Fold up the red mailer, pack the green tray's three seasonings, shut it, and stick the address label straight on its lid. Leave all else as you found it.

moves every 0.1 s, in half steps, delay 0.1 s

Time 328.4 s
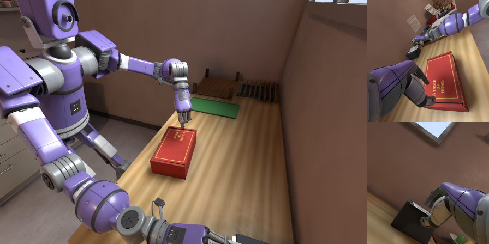C537 R519621282578557475554418483031t515524624i523570625m506570625r490540566e403610331 L494610396501600499485501599021t515479624i515428625m507457574r490459566e462584484

L513500511500524500500
Rt500504500i500495500m500495500 Lt501493499i501506499m500500499r500500498
Rt500504500i500495500m500495500 L500500500t500499500i499500500m499500500r500501500
Rt500504500i500495500m500495500 Lt500495499i500505499r500500499
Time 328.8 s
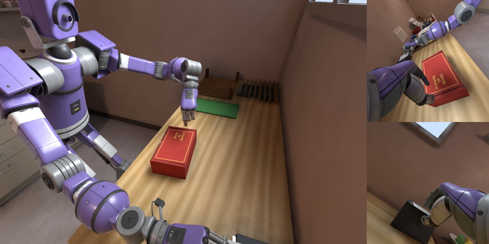C537 R519621282578557475555418483023t515528624i523565625m506566625r490540566e403610331 L498610399500600499507501600013t515473624i515433625m507457574r490460566e463582481

Rt500504500i500495500m500495500 Lt499503501i499498501r500500501
Rt500504500i500495500m500495500
Rt500504500i500495500m500495500
Rt500504500i500494500m500495500 Lt500501500
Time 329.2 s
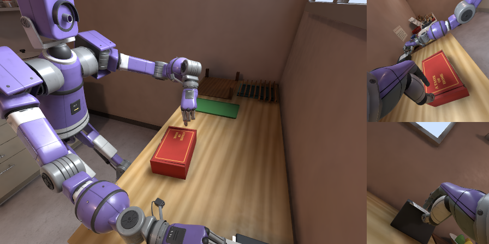C537 R519621282578557475555418483012t515532624i523559626m506560625r490540566e403610331 L498610399500600500507500600012t515473625i515433626m506457574r490460566e463582481

Rt500504500i500494500m500495500
Rt499504500i500494500m500495500
Rt499504500i500498499m500495500
Rt500506500i500499499m500499500
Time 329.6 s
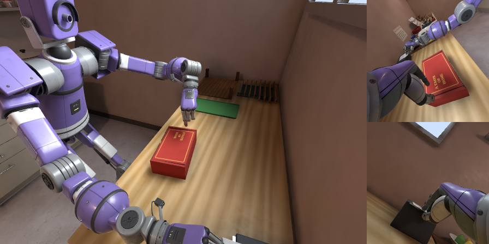C537 R519621282578557475554418483003t515536625i524554626m506554626r490540566e403610331 L498610399500600500507500600014t515474625i515432626m506457574r490460566e463582481

Rt500506498i499495498m500497498r500500499
Rt501512496i499494498m499495497r500500497
Rt502517493i498492497m499493496
Rr500500497
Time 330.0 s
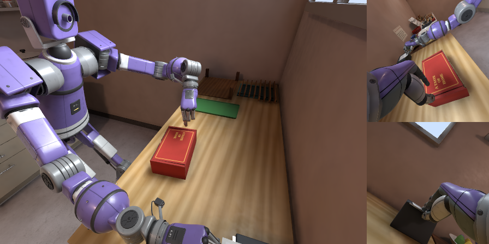C537 R519621282578557475554418483001t515536625i524551626m507552625r490540565e403610331 L498610399500600500507500600014t515474625i515432626m506457574r490460566e463582481

Rr500500497
Rt501513495i498492497
Rr500500497
hold
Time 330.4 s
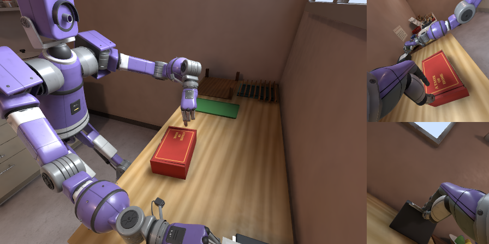C537 R519620282578557475554418483000t515538624i523551626m506552625r490540561e403610331 L498610399500600500507500600014t515474625i515432626m506457574r490460566e463582481

Rr500501497
hold
L498498501
Rr500501498 L496496502
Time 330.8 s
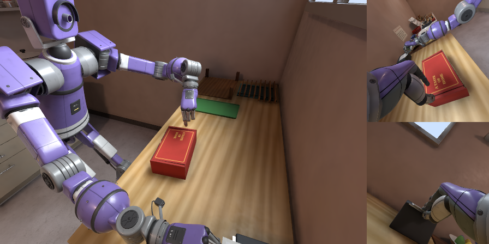C537 R519620282578557475554418483000t515538624i524551626m506552625r490541558e403610331 L498610399500600500507500600014t515474625i515432626m506457574r490460566e463582481

L498498501
hold
hold
R500490500
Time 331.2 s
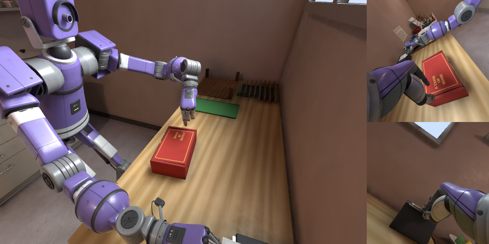C537 R519620282579557475554418483000t515538624i524551626m506552625r490542556e403610331 L498609399500600500507500600014t515474625i515432626m506457574r490460566e463582482

R503470501
R501462502e464460422
R496458502e463438406
R491460500i499496498r500501500e468432417
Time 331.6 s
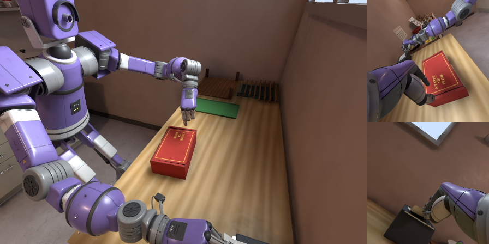C537 R519614282578557474554418483000t515539624i523548625m506551624r490542556e399606322 L498609399500600499507501600014t515474625i515432626m506457574r490460566e463582482

R491460500e478442439
R495458503
R492442511
R484424525
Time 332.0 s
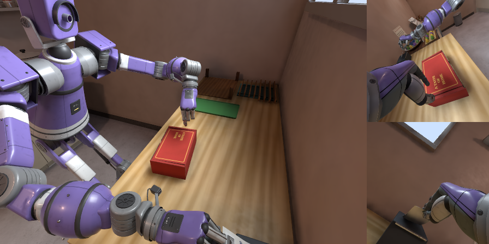C537 R518605282578557475554418482000t515539624i523548625m506551624r490543556e393593308 L498609399500600500507500600014t515474625i515432626m506457574r490460566e463582482

R474438548
R466470576503498501500
R465490590
R465496594502498499500
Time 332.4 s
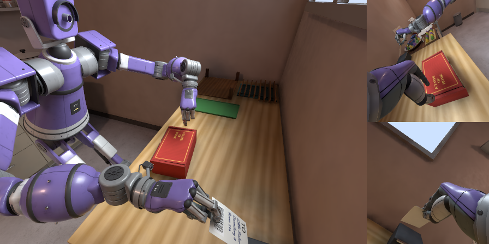C537 R511594295578557475555418482000t515539624i523548625m506551624r490543556e387583300 L498609399500600500507500600014t515474625i515432626m506457574r490460566e463582482

R464498597502498499500
R464500597
R465498594502498499500
R465498594e502524512
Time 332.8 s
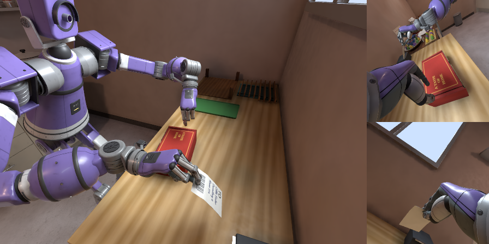C537 R503593316578557477554418482000t515539624i523548625m506551624r490543556e383584299 L498609399500600500507500600014t515474625i515432626m506457574r490460566e463582482

R464498597e507530517
R464498597502498499500
R464498597
R465498594
